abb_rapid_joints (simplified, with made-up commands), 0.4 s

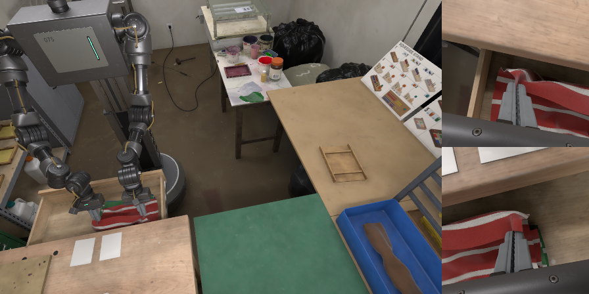R joints 36 5 -47 58 -33 -63 77, 606 -83 860, 35 -1 -94, -3 -100 0, 2. L joints 26 -10 -14 61 20 -67 -6, 629 124 870, 34 -1 -94, -3 -100 0, 2. Torso joints 944. Base. Camera 1145 410 1864, -63 10 -77, 21 98 -4
T_ROB_R: MoveAbsJ [36.5,4.6,-47.2,58.4,-33.3,-62.8,77.3], v10, fine, tool0;
T_ROB_R: g_MoveTo 1.7;
T_ROB_L: MoveAbsJ [25.8,-9.8,-13.6,60.6,20.0,-67.2,-5.8], v10, fine, tool0;
T_ROB_L: g_MoveTo 2.2;
Set_torso [944.4];
Set_base [0.0,0.0,0.0];

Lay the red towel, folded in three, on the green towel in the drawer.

T_ROB_R: MoveAbsJ [33.4,5.9,-46.2,63.8,-34.7,-65.5,78.7], v60, fine, tool0;
T_ROB_R: g_MoveTo 0.0;
T_ROB_L: MoveAbsJ [22.5,-9.1,-15.3,65.6,21.5,-69.1,-6.2], v60, fine, tool0;
T_ROB_L: g_MoveTo 0.0;
Set_base [-0.1,0.0,0.0];
